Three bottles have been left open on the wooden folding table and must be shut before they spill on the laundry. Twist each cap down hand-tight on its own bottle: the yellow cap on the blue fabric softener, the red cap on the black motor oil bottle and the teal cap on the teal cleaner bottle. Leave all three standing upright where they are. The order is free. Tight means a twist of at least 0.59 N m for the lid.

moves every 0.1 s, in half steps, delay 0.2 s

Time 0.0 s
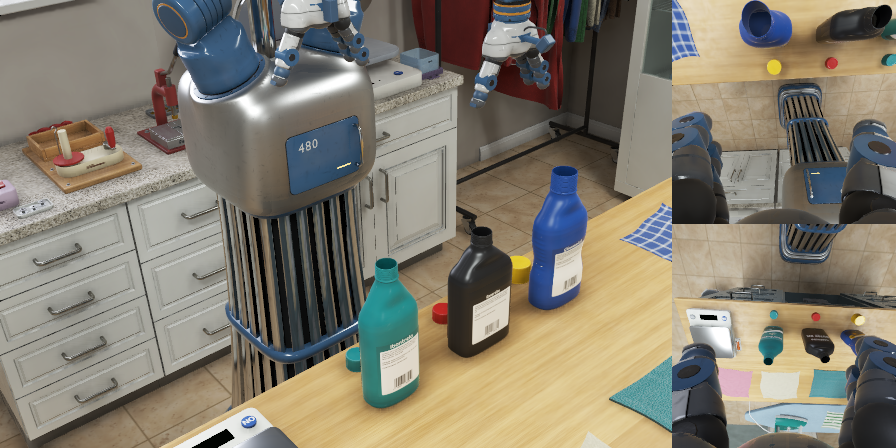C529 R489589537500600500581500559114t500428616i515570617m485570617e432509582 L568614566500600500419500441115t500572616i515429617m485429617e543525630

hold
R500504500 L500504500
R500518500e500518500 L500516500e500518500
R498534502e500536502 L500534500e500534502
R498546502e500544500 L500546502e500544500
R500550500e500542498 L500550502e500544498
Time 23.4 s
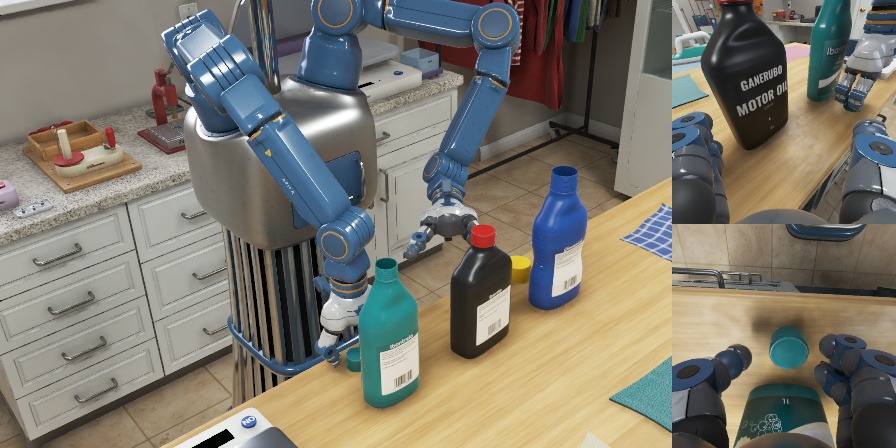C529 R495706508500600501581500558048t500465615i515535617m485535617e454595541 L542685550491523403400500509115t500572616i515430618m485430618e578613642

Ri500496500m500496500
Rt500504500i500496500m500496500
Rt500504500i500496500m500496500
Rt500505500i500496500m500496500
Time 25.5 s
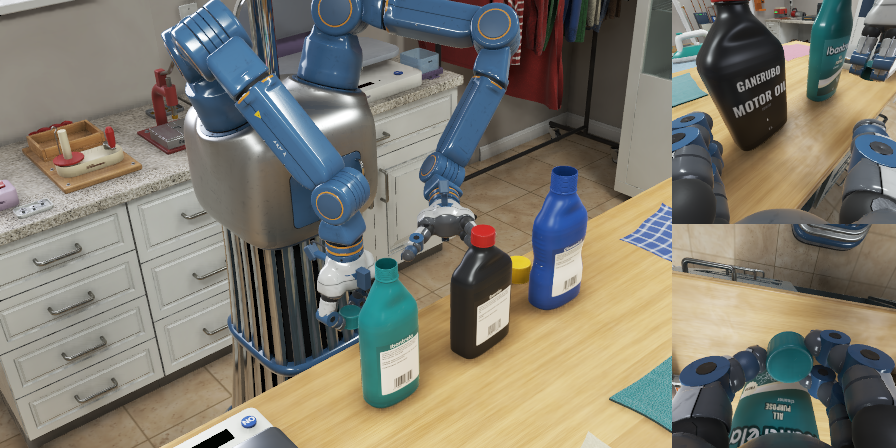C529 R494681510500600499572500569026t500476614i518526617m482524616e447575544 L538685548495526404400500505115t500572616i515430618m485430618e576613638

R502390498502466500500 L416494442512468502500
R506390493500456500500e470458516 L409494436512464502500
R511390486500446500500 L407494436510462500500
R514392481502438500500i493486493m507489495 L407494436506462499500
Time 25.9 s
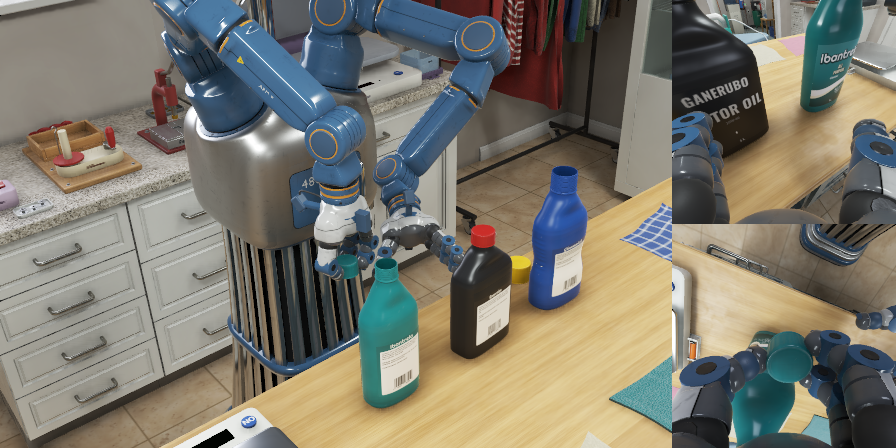C529 R495656510500600499552500586026t500476614i518526617m483524616e440562549 L521684535516534407402498482115t500572616i515430618m485430618e563616618

R525404468502430500500 L408494432500462498500
R538420457500422502500i492486493 L415496429497464495500
R548448445500420502500 L440504426491470494500
R554472436500424500500 L469510422487476493500e382522461
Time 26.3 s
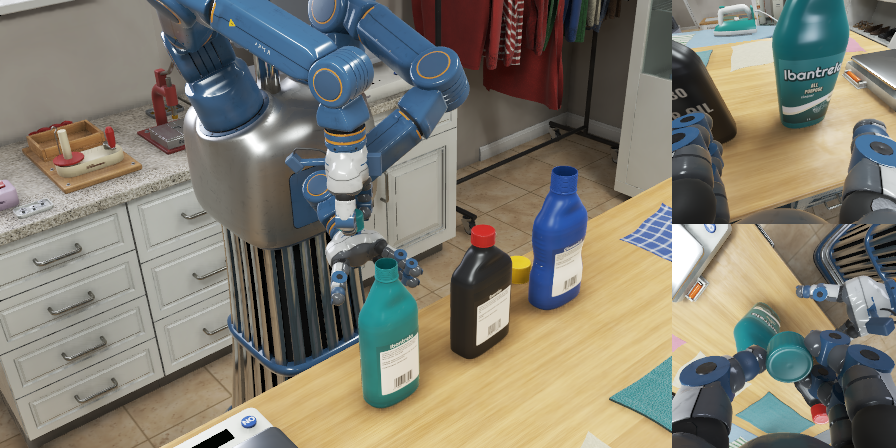C529 R500635503500600500501500600026t500476614i518526616m483524616e441561550 L501683520542535416410500456115t500572616i515430618m485430618e536625600

R548490445500438500500i491486493m508489495 L499512434485486493500e413510476
R537498459500454500500 L516508454487496493500
R521498480498474500500 L515504477493500494500
R507500495i490486493m510489495
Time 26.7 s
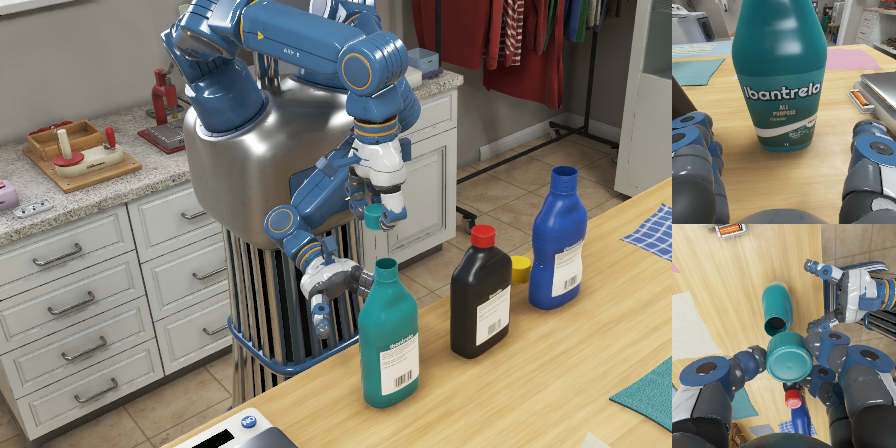C529 R510631491500600501455499589026t500476614i517526616m483524616e456575547 L499686506553526419416500445115t500572616i515430618m485430618e518629594

hold
hold
hold
L502498500
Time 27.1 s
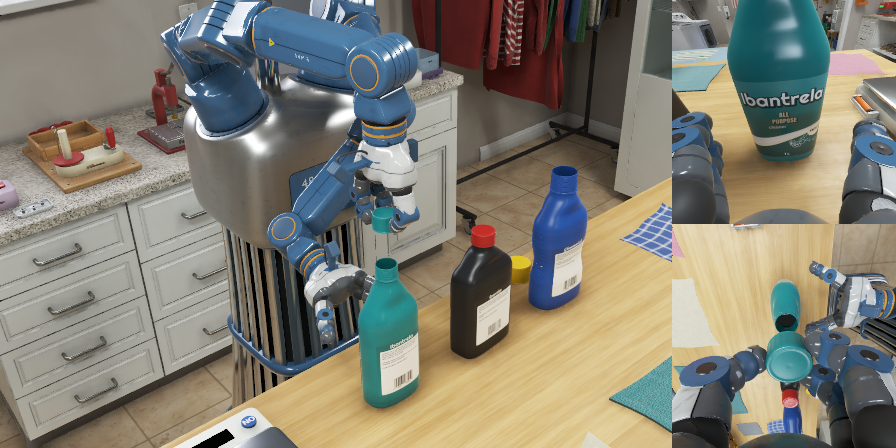C529 R510631490500600500452500588026t500476614i517526616m483524616e458577547 L499686505553524419416501446115t500572616i515430618m485430618e517630594

Rt500513493i489486493m511489494
R500498502
hold
Ri488486492m511489494
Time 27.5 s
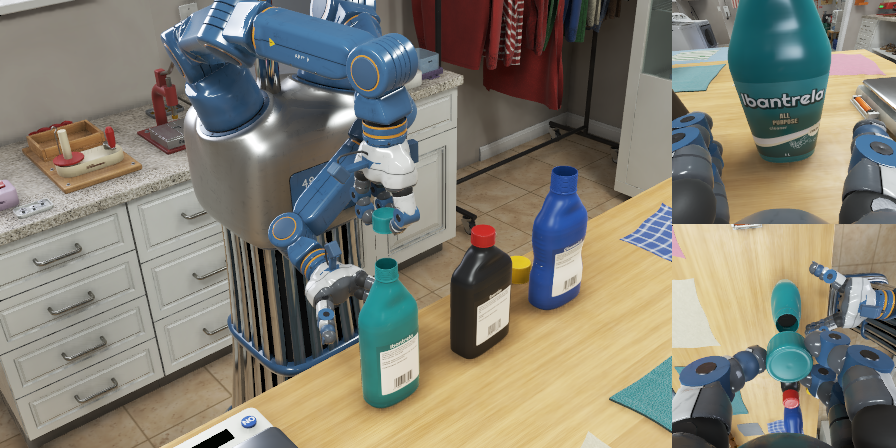C529 R511631490500600500452500588026t500476614i517526616m483524616e458577547 L500686505553524419416501446115t500572616i515430618m485430618e517630594

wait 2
R500502500 L506502491494500499500
R500506500i487486493m512489494 L514506481491500496500e480506498
R500510502 L523506470493500494500e474502497
R498512502 L526502463495500495500t500498501i500503500m500502500e474506499
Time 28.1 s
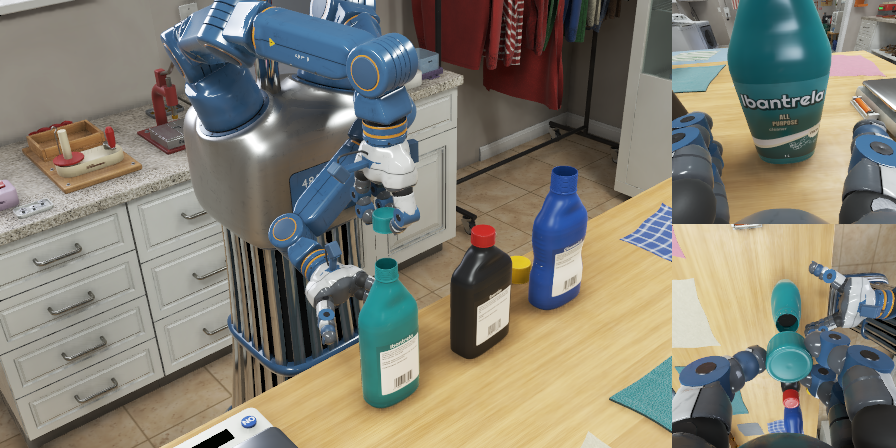C529 R511631490500600500452500588026t500476614i517526616m483524616e458577547 L501686504553521418416500445115t500572616i515430618m485430618e515631594

R496516499i486485492m513489494 L524500462t500495500i500505500m500504500
R498520502 L523500466498500500500
R500520502 L517498475t500496499i500504499m500503499
R498518502 L512498484t500496499i500504499m500503499
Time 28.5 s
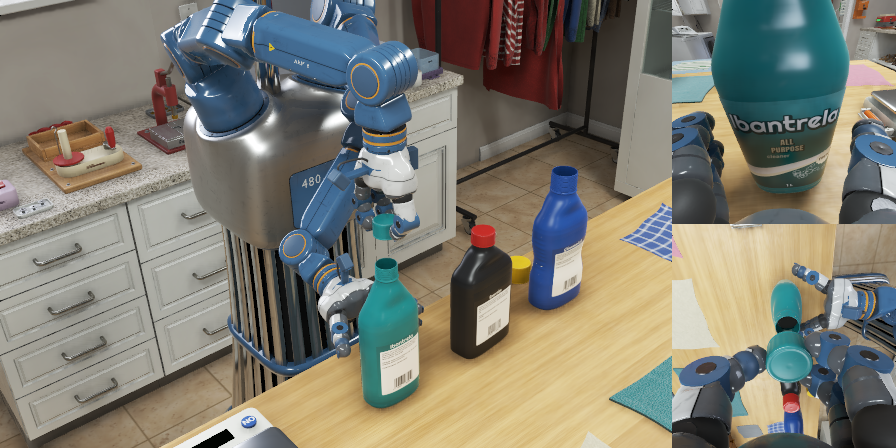C529 R510635490500600500452500588026t500476614i517526617m483524616e457578546 L506687496554517417416500445113t500569617i515434618m485433618e509633594

R498516502m514489494 L504500493t500495500i500504500m500504500
R498512500 Lt500495500i500505500m500504500
R498510500 Lt500495500i500505500m500505500
R498506502 Lt500495500i500505500
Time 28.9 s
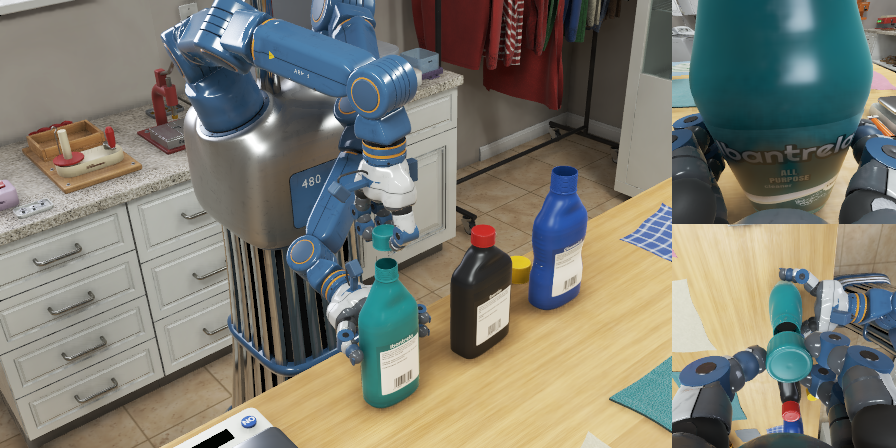C529 R510639490500600500452500588026t500476614i517526617m483524616e457579546 L508687492554517417416500445102t500563616i515439617m485438618e507634594

R500504502i485485491m515489493 Lt500495500i500505500m500504500
Lt500501500i500505500m500504500
R500498502 Lt500501500i500500501m500505500
Lt500491501i500506501m500505501
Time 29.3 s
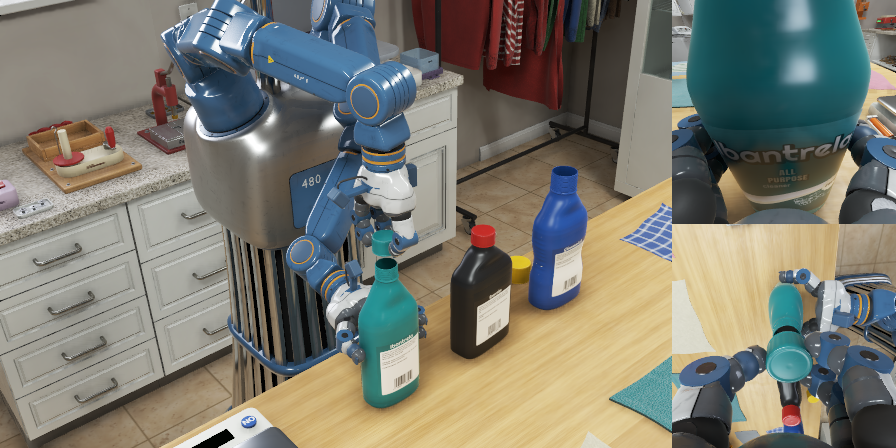C529 R510640490500600500452500588026t500476614i516526617m484524616e456579545 L508687492554517417416500446095t500560616i515443617m485441618e508634594

Lt500482501i500511501m500510501
Lt500475500i500517500m500515501
Rt500513494i484485491m516489493 Li500517500m500516501
Li500518500m500517501
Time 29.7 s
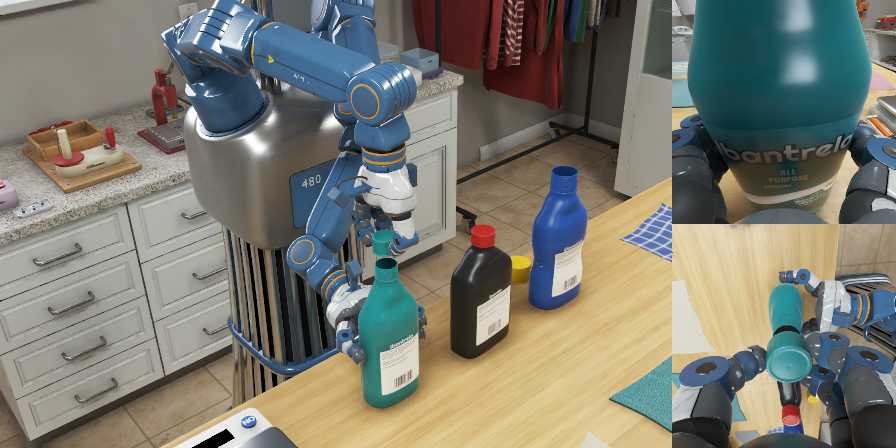C529 R510640490500600500452500588026t500476614i516526617m484524616e456579545 L508687492554517417416500446093t500559616i515444618m485443618e508634594

hold
R500498502
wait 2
R500510502
R497520504
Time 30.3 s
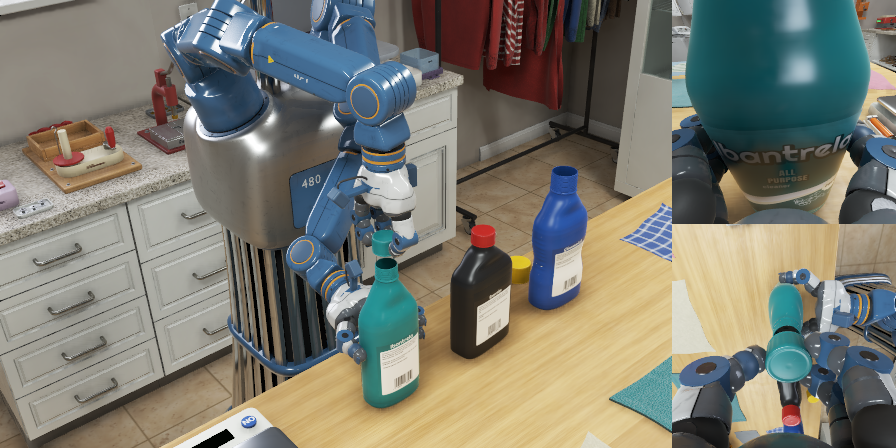C529 R510640490500600500452500588027t500475615i516526617m484524616e456579545 L508687492554517417416500446092t500558616i515444618m485443618e508634594

R498522502
R500520502
R500518502
R500512502
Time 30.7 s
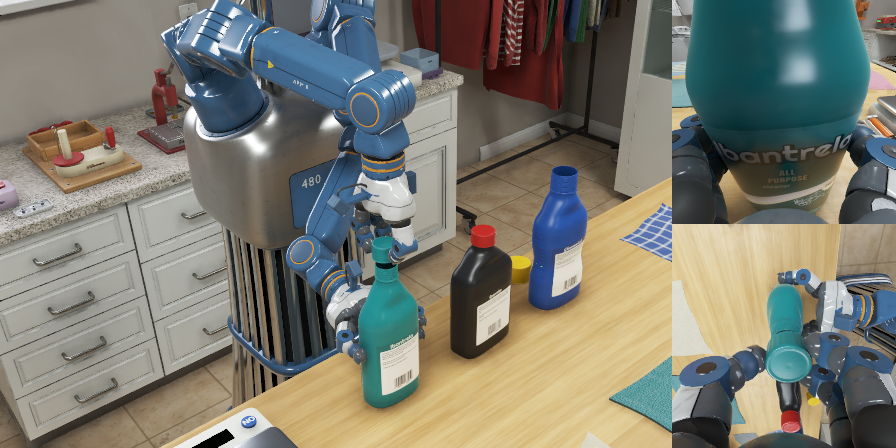C529 R510644490500600500452500588027t500475615i516526617m484524616e456580545 L508687492554517417416500446092t500558616i515444618m485443618e508634594

R502506502
R501502504
R499500504
R495500503
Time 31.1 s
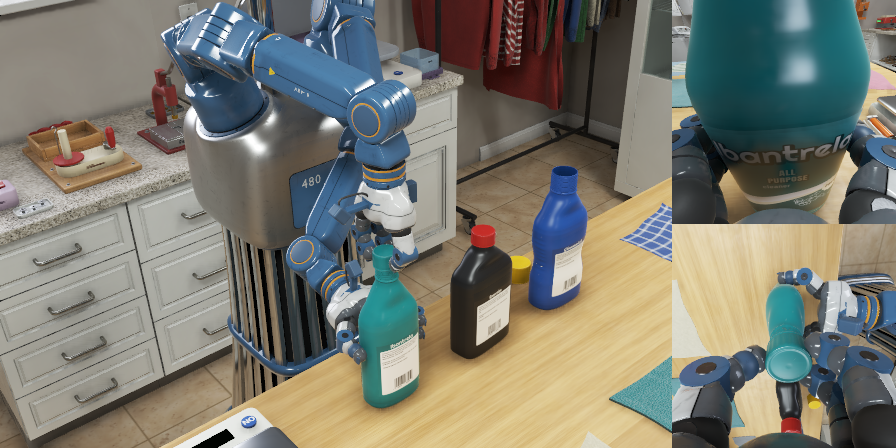C529 R510647490500600500452500588027t500475615i516526617m484524616e456581545 L508687492554517417416500446092t500558616i515444618m485443618e508634594

R496500499
R497500495
R501502496
R504500499
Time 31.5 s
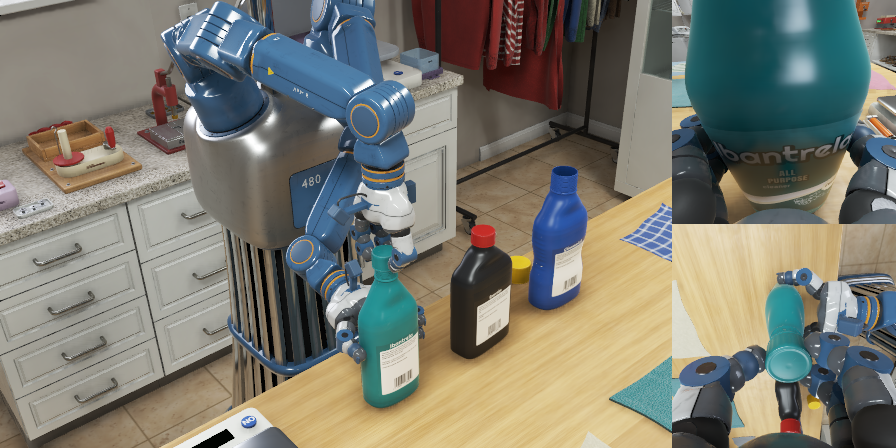C529 R510647490500600500452500588027t500475615i516526617m484524616e455581544 L508687492554517417416500446092t500558616i515444618m485443618e508634594

R502500502
R499500504
R497500504
hold
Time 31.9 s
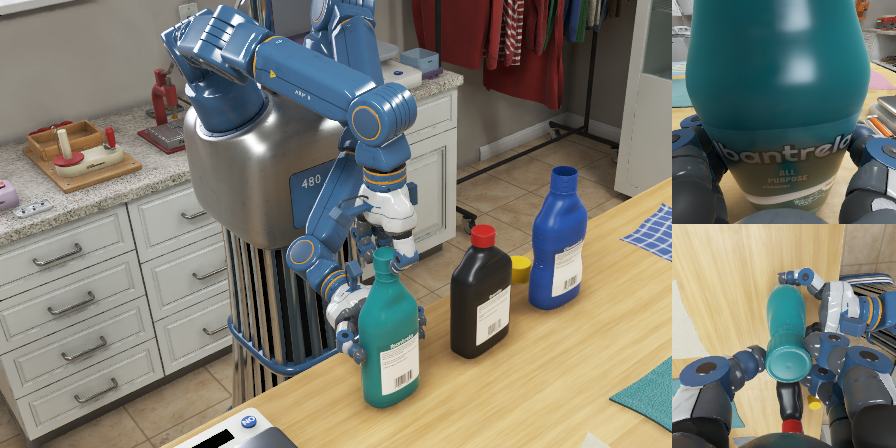C529 R510648490500600500452500588027t500475615i516526617m484524616e456582545 L508687492554517417416500446092t500558616i515444618m485443618e508634594

hold
R500508502
R500518502
R500518502
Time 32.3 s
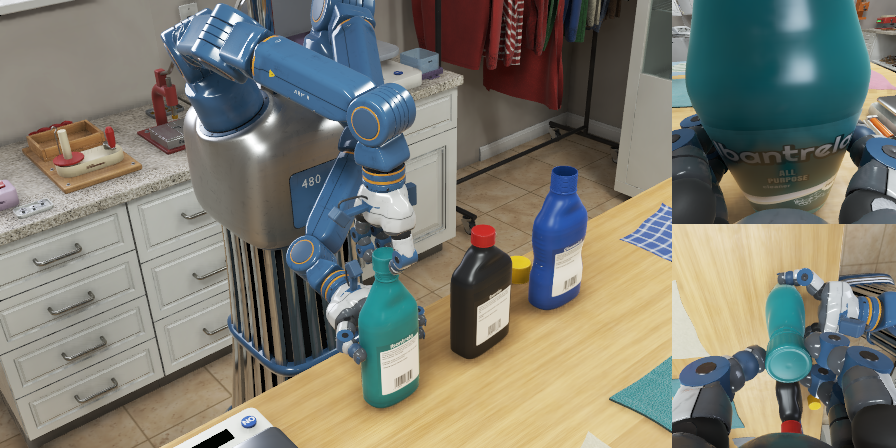C529 R510648490500600500452500588027t500475615i516526617m484524616e456582544 L508687492554517417416500446092t500558616i515444618m485443618e508634594

R500512500500504500500
R500506502500522500500
R498506502500544500500
R496506499500568500500
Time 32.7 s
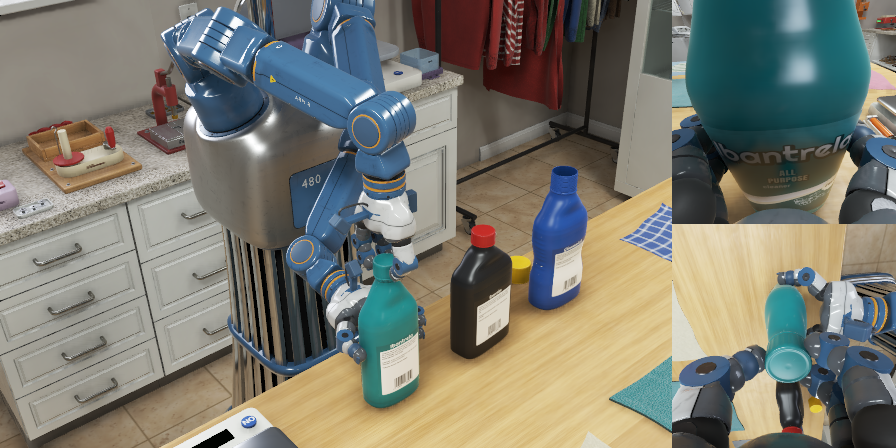C529 R510651490500600500455500589027t500475615i516525616m484523616e456583544 L508687492554517417416500446092t500558616i515444618m485443618e507634594

R496506501500584500500
R496506501500594500500
R496506501500598500500
R497506504500598500500e500498498
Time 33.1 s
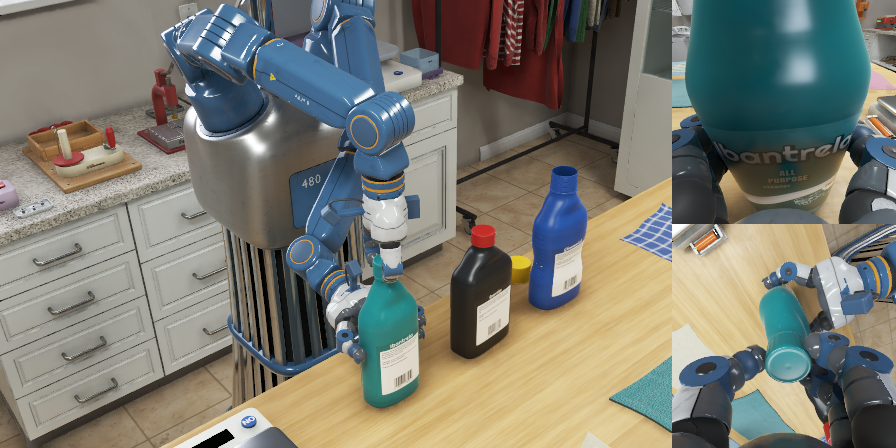C529 R509651490501600500507500600027t500475615i516525616m484523616e456581545 L508687492554517417416500446092t500558616i515444618m485443618e507634594

R497506504502598502500
R495506503502598500500
R497506505500598500500
R499506506500598502500
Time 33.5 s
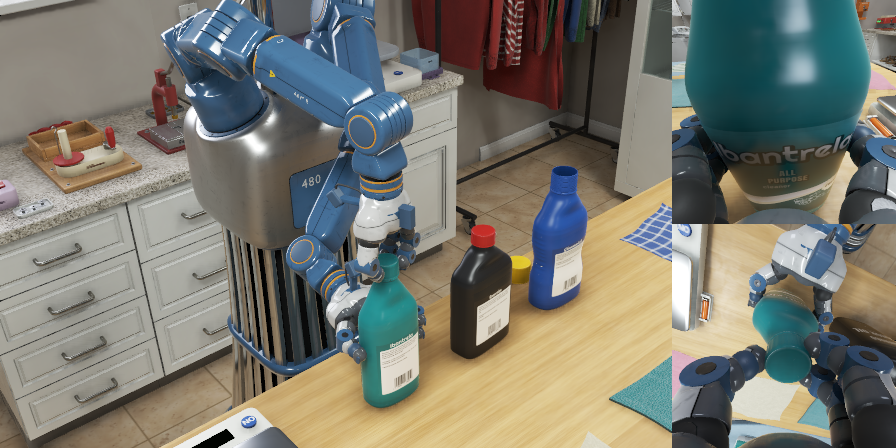C529 R509651490500600500573500569027t500475615i516525616m484523616e457580545 L508687492554517417416500446092t500558616i515444618m485443618e508634594

R499506506500598502500
R499506506500598500500
R501506506502596500500
R501506506502596500500
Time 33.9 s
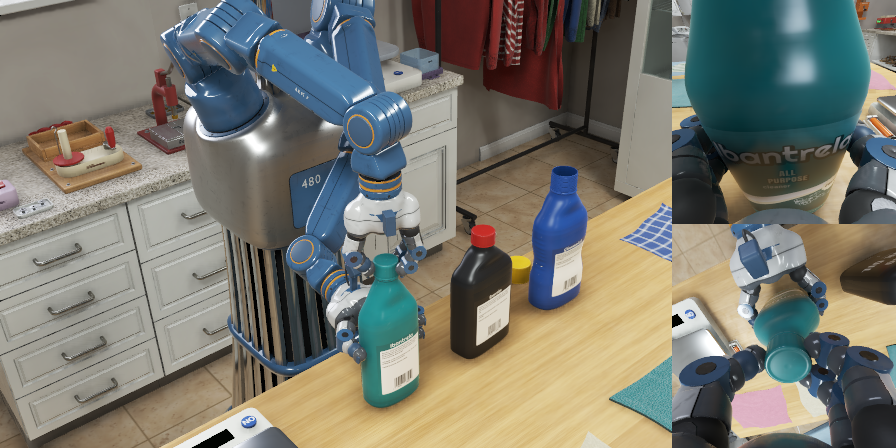C529 R509651491500600499600500501027t500475615i516525616m484523616e458577547 L508687492554517417416500446092t500558616i515444618m485443618e508634594

R501506506500598500500
R503506507500598500500
R503506507502598500500
R505506505502598500500
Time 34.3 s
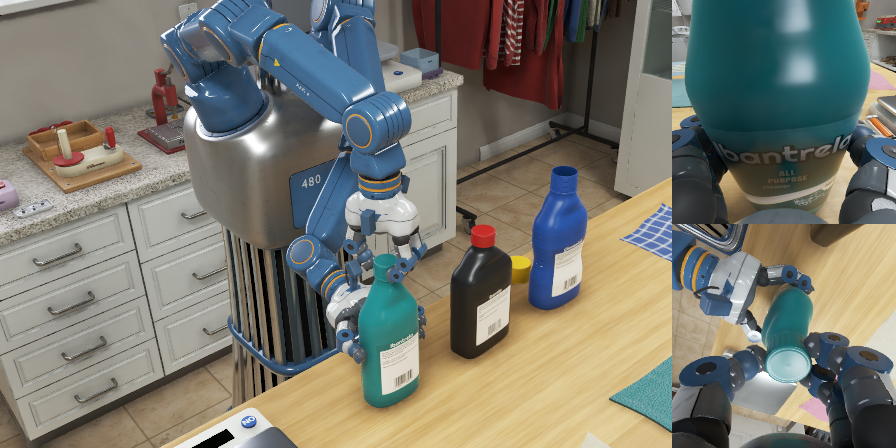C529 R509651492501600499569499427027t500475615i516525616m484523616e460575549 L508687492554517417416500446092t500558616i515444618m485443618e508634594

R505506505502598500500
R505506505502598500500
R503506505502598500500
R505506503502598500500
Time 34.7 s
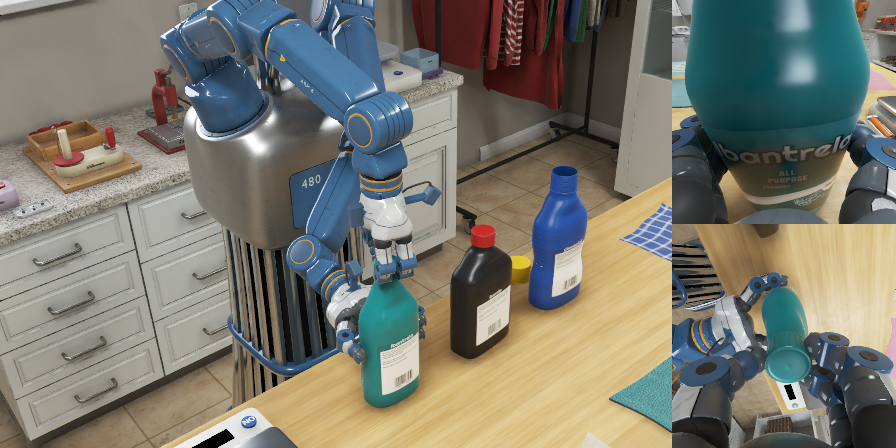C529 R509651492500600500502500400027t500475615i516525616m484523616e463574550 L508687492554517417416500446092t500558616i515444618m485443618e508634594

R505506503500596500500
R504506503500592500500
R504506503502588500500
R504506503502580500500
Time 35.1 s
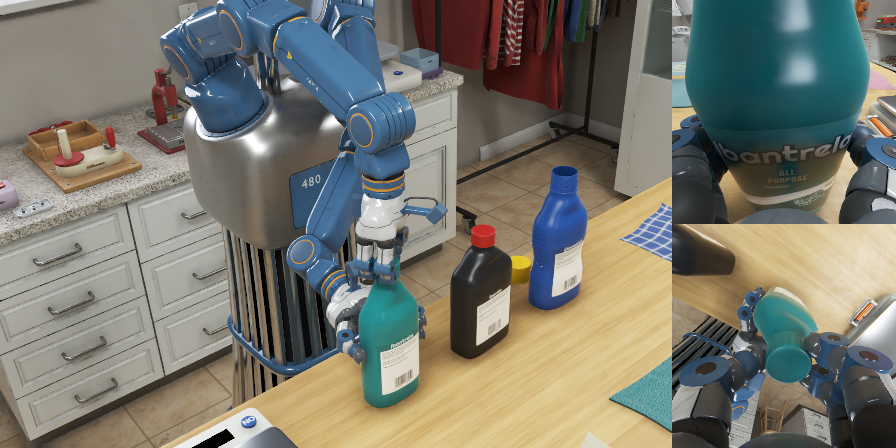C529 R510651492500600499442499419027t500475615i516525616m484524616e467574552 L508687492554517417416500446092t500558616i515444618m485443618e508634594

R502506502500574500500
R502506502500568500500e504502501
R502506502500562498500
R502506500500556498500t500514493i479490493m509486493
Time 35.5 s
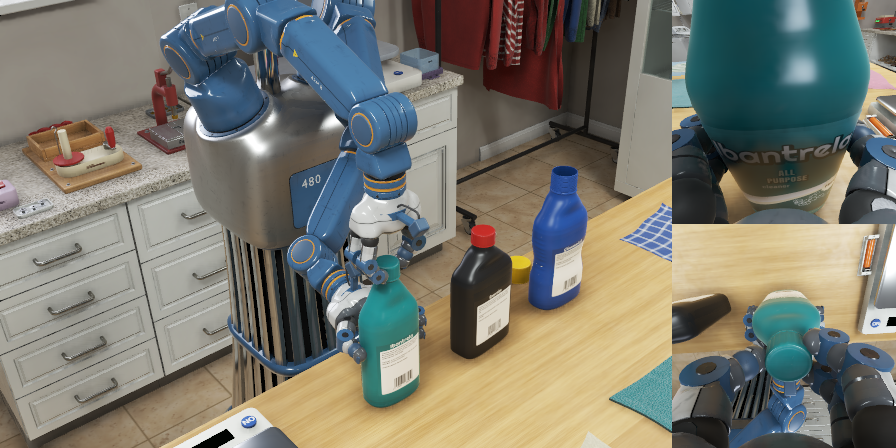C529 R510651492500600499407499463027t500475615i521523615m489526616e469574553 L508687492553517417416500446092t500558616i515444618m485443618e508633594

R502504500500552500500
R502504500500546500500m506485493
R502504500500536500500
R502504500500522500500m503483493
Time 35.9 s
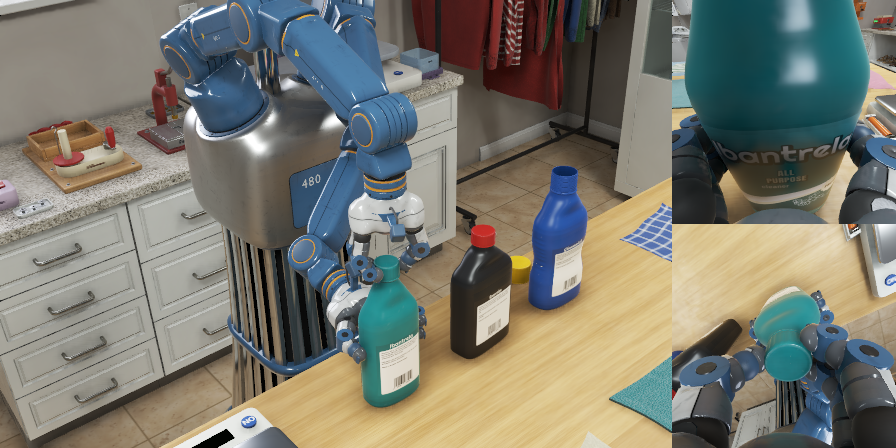C529 R510651492500600500400500504026t500476615i525520614m494528616e470574554 L508687492552517416415500447092t500558616i515444618m485443618e509633594

Ri475493495m501482493
R500504500
Rt501513493m499482493
Rt501510495i482494497m499486495 Lt500483501i500514501m500513501
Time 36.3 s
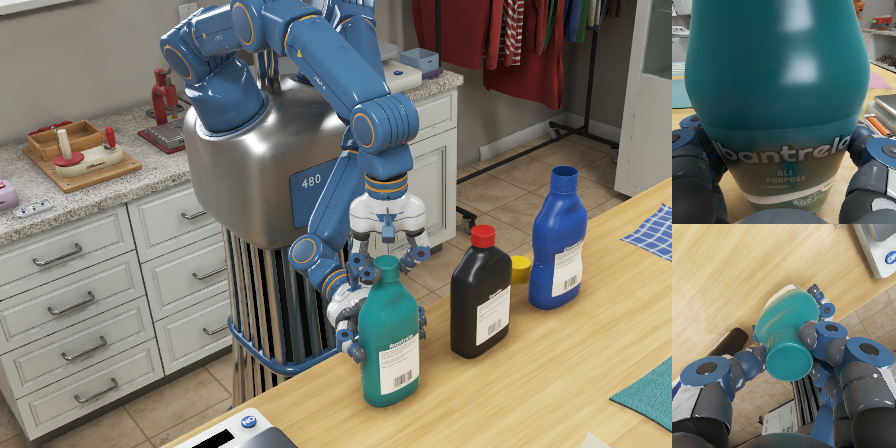C529 R510651492499600500401499510026t500476615i526520614m495529616e470575554 L508687492552517416415500447092t500558616i515444618m485443618e509633594

Rt500504499i496498500m500495499 Lt500494501i500505501m500505501
Rt500499500i500501500m501500500 Lt500501500i500499500m500499500
Rt500498500i499502500m500501500 Lt500501500i500499500m500499500
Rt500498500i498503500m500501500 Lt500502500i500498500m500498500
Rt500498500i498504501m500502500 Lt500502500i500498500m500498500
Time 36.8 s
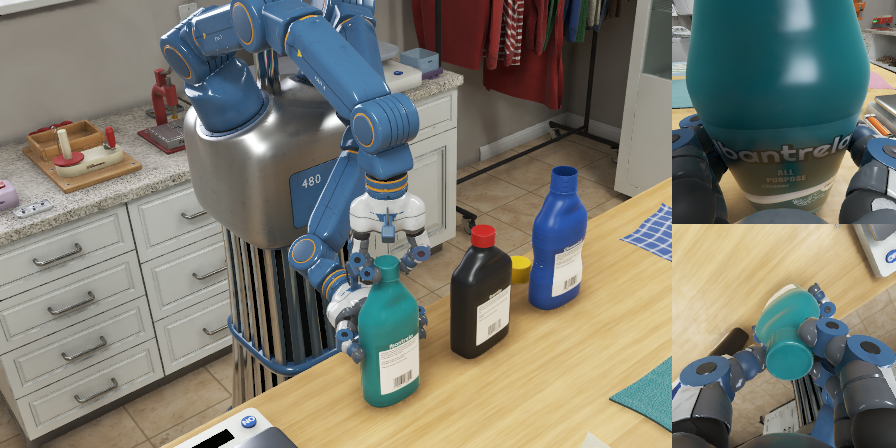C529 R511652492500600500401500512028t500474615i529520614m495531616e470575554 L508687492553517417415500447096t500560615i515442618m485441618e508633594

Rt500494500i496509502m498505500 Lt500506500i500495500m500494500
Rt500492501i492512503m495506501 Lt500506500m500495500
Rt500492501i492509503m493504501 Lt500504501m500498500
Rt500496501i494506502m493500501
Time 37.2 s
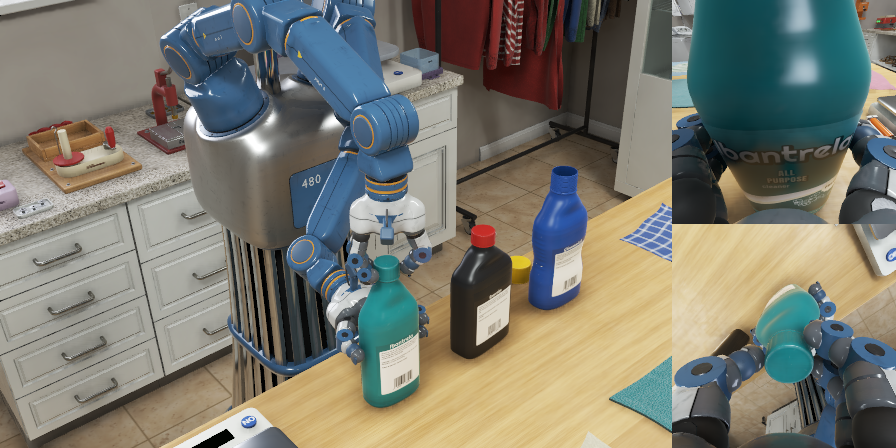C529 R511652492500600500401500513038t500470615i524527615m493534617e470575554 L509687492554517417416500446105t500565615i515438618m485436618e508634594

R500496502t500496500i495505501m494500500 L497498504t500502500i500496499m500498499
R497482504t500492500i496509500m496506500 L485496521504500503500t500504500i500494500m500495500
R494466507t500487500i497514500m498512500 L473494543507500504500
R494452509t500483500i498518500m499516500 L460490571513502505500i500495500m500496500
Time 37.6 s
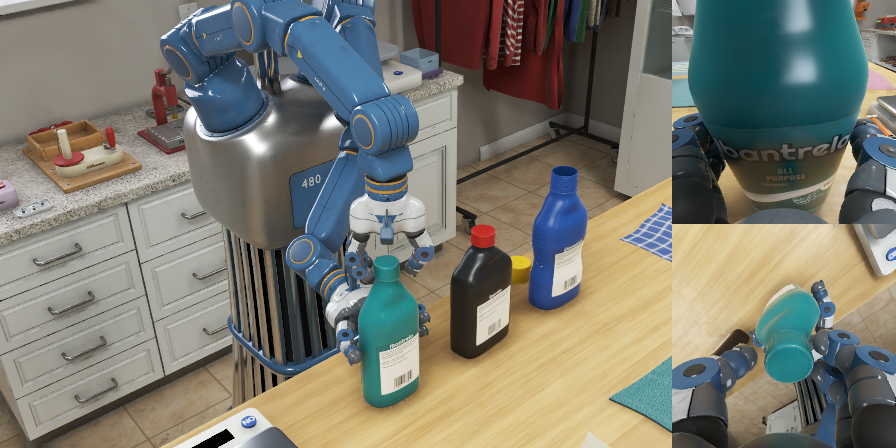C529 R510651492500600500401500513049t500463616i517534617m486536617e470574554 L507687494554518418416500446111t500568616i515434618m485434617e510632594

R494446511t500481500i499520500m500519500 L454486593522508503500i500503500m500503500
R494450509t500480500i499520500m500519500 L481486598540522486500t500492500i500510500m500510500
R494460507t500480500i500518500m500520500 L519490596556540469500t500488500i500511500m500511500
R497478504i500514500m500515499 L550492584558554459500i500510499m500510499
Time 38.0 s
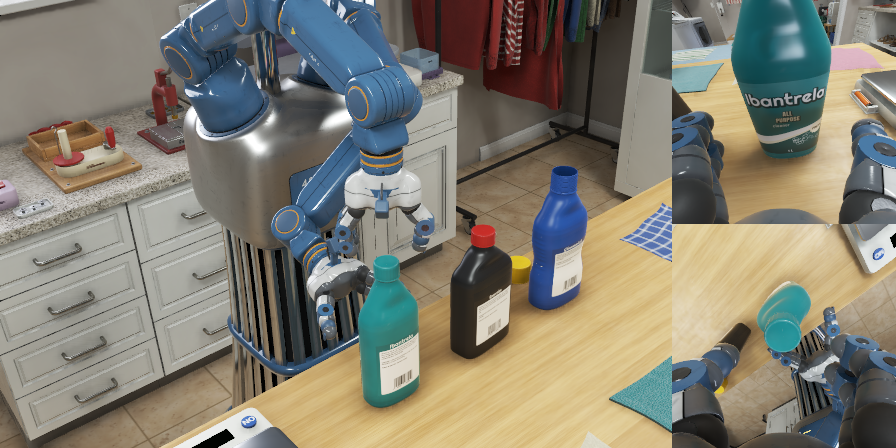C529 R509639494500600500401500513094t500441617i515557618m485558618e468566557 L500684515545535418411517458107t500567617i515437618m485437618e524620594

L565496569554562456500t500490499i500510499m500510499
Rt500496499i500506499 L571498560546566455500t500490500i500511500m500511500
R500500502 L572498556538572453500t500489500i500510500m500505500
L574498556532576454500t500496500i500505500m500505500
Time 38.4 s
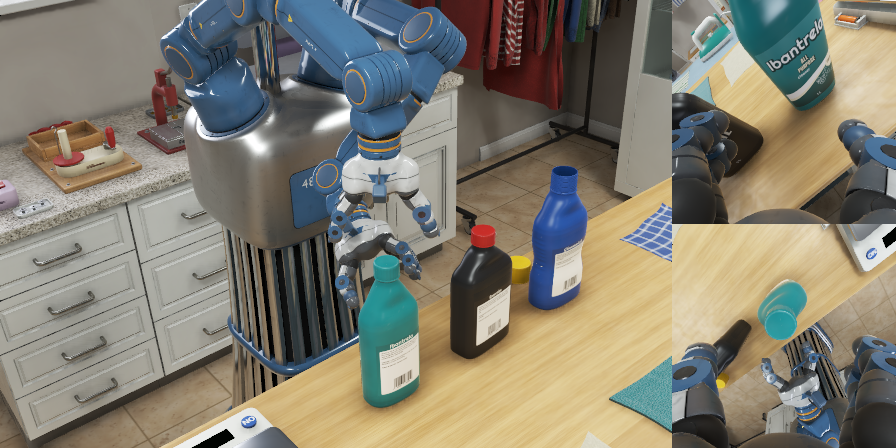C529 R509637494500600500401500513114t500429616i515570618m485570617e468565557 L514683530521554419417554514083t500554616i515449618m485449617e543597600

L576498559528578455500t500496500i500504500m500504500
L579498560526578454500t500499500i500501500m500502500
L583498562526578454500t500492500i500507500m500506500
L586498565530578453500t500499500i500501500m500501500
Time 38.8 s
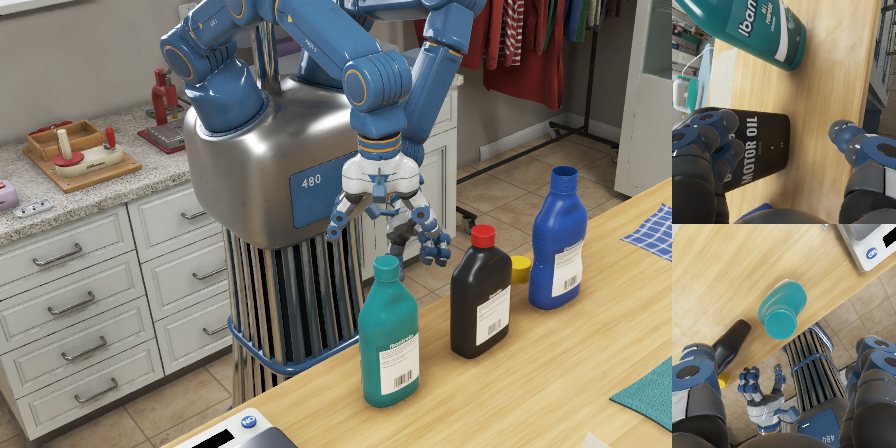C529 R509637494500600500401500513114t500428616i515571617m485570617e468565557 L529682540499566425456567559075t500550616i515453618m485452617e553579612

L590498568535576452500t500493499i500506499m500507499
L594496569540572453500t500501500i500498500m500499500
L595498571546568455500m500499500
L595498571550568457500
